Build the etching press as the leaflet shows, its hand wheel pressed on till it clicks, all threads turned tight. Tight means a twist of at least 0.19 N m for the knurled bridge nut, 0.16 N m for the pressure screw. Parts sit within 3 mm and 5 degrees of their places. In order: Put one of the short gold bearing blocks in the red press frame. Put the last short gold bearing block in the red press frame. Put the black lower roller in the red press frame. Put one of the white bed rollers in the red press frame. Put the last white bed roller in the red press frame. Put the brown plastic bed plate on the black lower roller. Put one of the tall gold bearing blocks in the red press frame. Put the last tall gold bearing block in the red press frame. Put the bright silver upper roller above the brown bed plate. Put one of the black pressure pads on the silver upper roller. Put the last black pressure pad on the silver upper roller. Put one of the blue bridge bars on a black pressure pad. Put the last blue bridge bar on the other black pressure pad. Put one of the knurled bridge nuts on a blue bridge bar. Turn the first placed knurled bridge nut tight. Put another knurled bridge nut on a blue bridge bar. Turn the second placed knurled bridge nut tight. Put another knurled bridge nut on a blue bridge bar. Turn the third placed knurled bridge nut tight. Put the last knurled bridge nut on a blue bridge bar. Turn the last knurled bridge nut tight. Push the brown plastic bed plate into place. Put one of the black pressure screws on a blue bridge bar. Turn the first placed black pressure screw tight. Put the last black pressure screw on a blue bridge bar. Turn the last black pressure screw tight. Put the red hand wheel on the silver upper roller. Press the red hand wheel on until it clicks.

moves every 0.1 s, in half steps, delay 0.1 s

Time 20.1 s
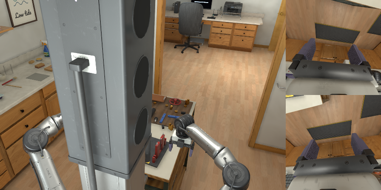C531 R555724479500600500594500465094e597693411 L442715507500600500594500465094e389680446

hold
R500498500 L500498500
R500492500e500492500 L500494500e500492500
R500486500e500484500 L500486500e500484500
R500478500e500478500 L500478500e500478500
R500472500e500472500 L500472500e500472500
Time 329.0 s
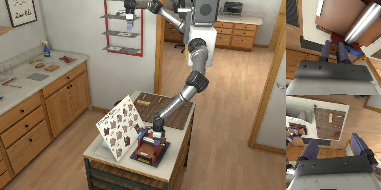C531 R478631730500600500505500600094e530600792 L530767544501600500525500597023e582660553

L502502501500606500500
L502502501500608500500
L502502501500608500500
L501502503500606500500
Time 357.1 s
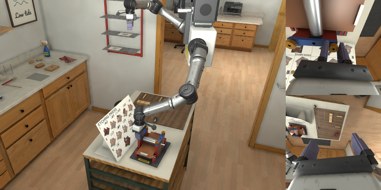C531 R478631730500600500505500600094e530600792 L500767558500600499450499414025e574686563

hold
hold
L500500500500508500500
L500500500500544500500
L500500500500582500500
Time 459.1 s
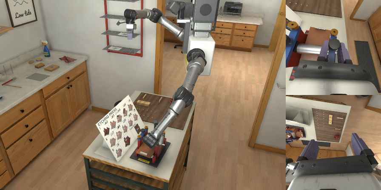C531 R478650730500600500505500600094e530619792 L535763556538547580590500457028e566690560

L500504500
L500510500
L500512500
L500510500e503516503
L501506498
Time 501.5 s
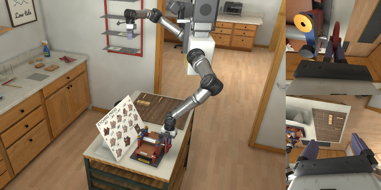C531 R478650730500600500505500600094e530619792 L548771550500600500590500457010e602664550

hold
hold
L495498502501498503500
L492498504501498504500
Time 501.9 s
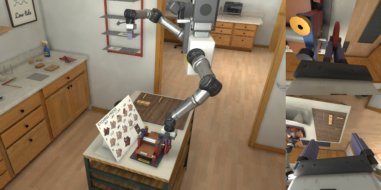C531 R478650730500600500505500600094e530619792 L548773551500600500590500457010e601664550

L490498505
L490498505
L490498505
L492500504
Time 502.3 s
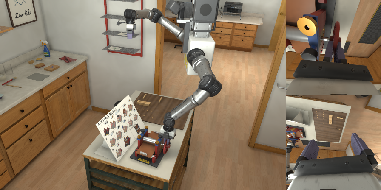C531 R478650730500600500505500600094e530619792 L546772552498600500591502458010e601664550

hold
hold
L500498500
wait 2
L496498501
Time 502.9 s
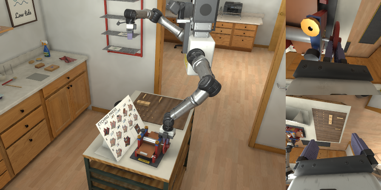C531 R478650730500600500505500600094e530619792 L545772552498600500591502458010e600665550

L492500504500500500510
L492500504500500500504
hold
hold
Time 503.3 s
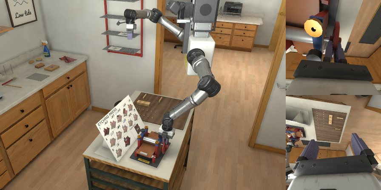C531 R478650730500600500505500600094e530619792 L544772553498600500591502458012e599665550

L500496500
L500480500
L503464499501500503500
L508458494506500508500
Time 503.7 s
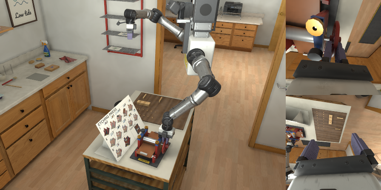C531 R478650731500600500505500600094e530619792 L544771553498600500591502458014e600664550

L515464493509500516500
L523478489512500526500
L526492488515500529500
L523500489513500524500
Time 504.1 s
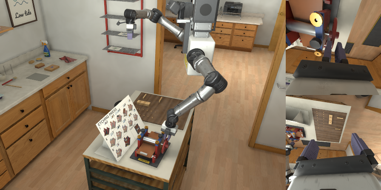C531 R478650730500600500505500600094e530619792 L547763551487599506590515458014e609658551

L513500492509494516524
L508500496515458505500
L503500499524420494500
L500500500528402487500e500498500
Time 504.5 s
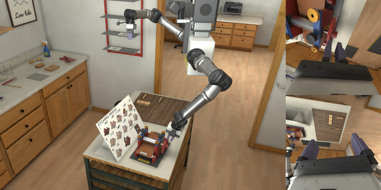C531 R478650730500600500505500600094e530619792 L550763549473596513591529472014e614656552

L500500500529398485500
L500500500528398487500
L500500500528398487500
L500500500530398487500
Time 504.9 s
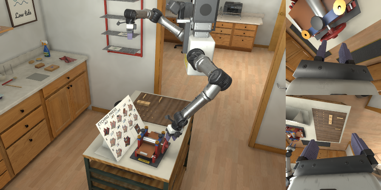C531 R478650730500600500505500600094e530619792 L551763549473596512587518546038e613655552

L500502500528406487500
L500514500519440494500
L500530500508478501500
L500550500504496508500
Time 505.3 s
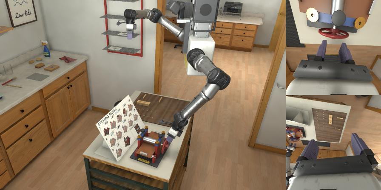C531 R478650730500600500505500600094e530619792 L551764549473595513543500590038e611655552

L499564502505500510500
L497562501504502508500
L493550502502502505500
L493540502501500504500
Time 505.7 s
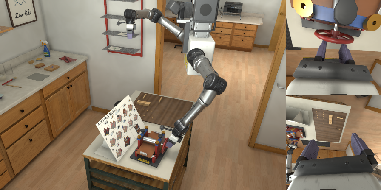C531 R479650730500600500505500600094e530619792 L550776550467593516542499591038e606663551

L495532502
L496518501
hold
hold
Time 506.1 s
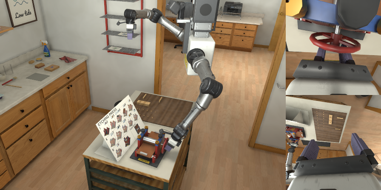C531 R478650730500600500505500600094e530619792 L549783550465592516542500591038e602668550

L502500501500500500462
hold
hold
hold
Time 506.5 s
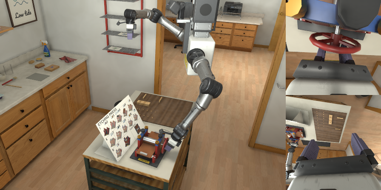C531 R478650730500600500505500600094e530619792 L549783550465592516542500591033e602668550

hold
hold
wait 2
L500498500498500495500
L497496501497500490500
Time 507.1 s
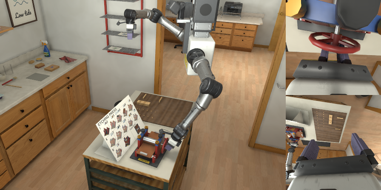C531 R478650730500600500505500600094e530619792 L549783550465592516542500591025e602668550

L497496503495500490500
L495496502495500490500
L490498503
L485498505
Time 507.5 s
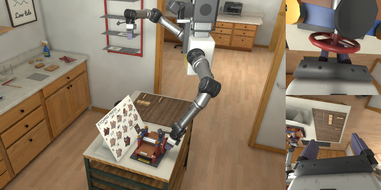C531 R478650730500600500505500600094e530619792 L548782550472595513542500591025e600667550

L484500509
L479500512
L474500512
L469500515
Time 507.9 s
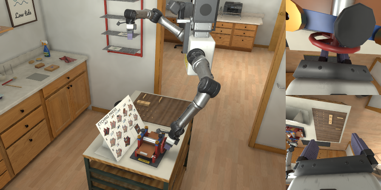C531 R479650730500600500505500600094e530619792 L548782551474596512542500591025e599667550

hold
hold
hold
L477500511
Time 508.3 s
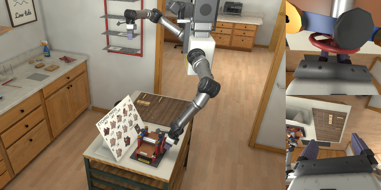C531 R479650730500600500505500600094e530619792 L547782551475596512542500591025e598667550

L484500509
L492500506
L499500502
L505500498
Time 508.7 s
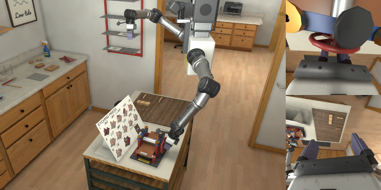C531 R479650731500600500505500600094e530619792 L547782551474596512542500591025e599667550

L510500495
L512500496
L510500495
L508500496
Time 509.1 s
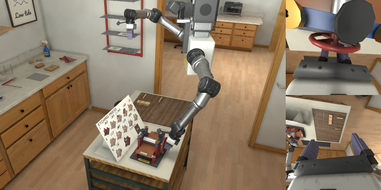C531 R478650731500600500505500600094e530619792 L548782551473595513542500591025e599667550

hold
L508500496
L503500499
L498500499499500497515
L497500501
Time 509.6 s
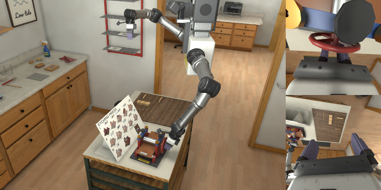C531 R478650730500600500505500600094e530619792 L548782551473595513542500591025e599667550

hold
hold
hold
hold
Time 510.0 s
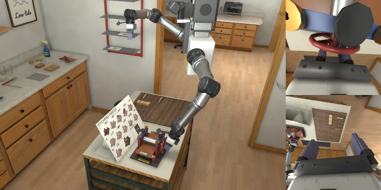C531 R478650730500600500505500600094e530619792 L547782551473596513542500591037e599667550

L503498499
L505486498
L510470495500500500540
L515448493500500500540
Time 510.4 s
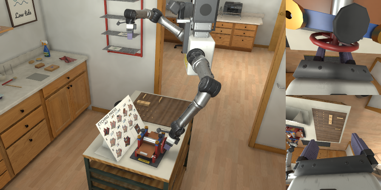C531 R478650730500600500505500600094e530619792 L548780551474596513542500591044e600666550

L516426491500500500540
L516414491500500500536
L513410492
L513412494
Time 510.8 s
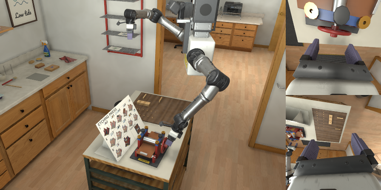C531 R478650730500600500505500600094e530619792 L552764549474596512542500591080e610656551

L510418495
L508436496
L505456498
L503480499
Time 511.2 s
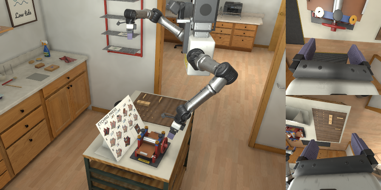C531 R478650730500600500505500600094e530619792 L554749548474596512542500591094e621647554

hold
L500500500
hold
hold
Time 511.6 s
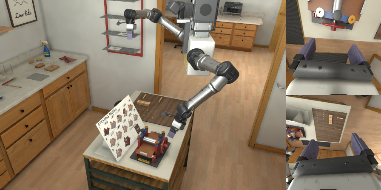C531 R478650730500600500505500600094e530619792 L554747548474596513542500591094e623646555

hold
hold
hold
hold
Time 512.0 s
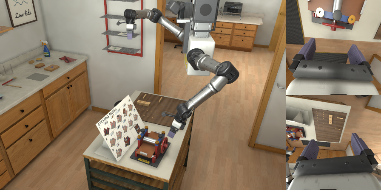C531 R478650730500600500505500600094e530619792 L554747548474596513542500591094e623646555

hold
hold
hold
hold
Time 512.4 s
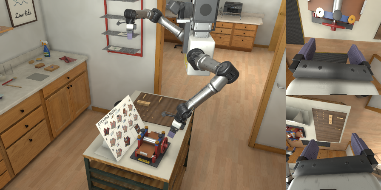C531 R478650730500600500505500600094e530619792 L554747548474596513542500591094e623646555

done
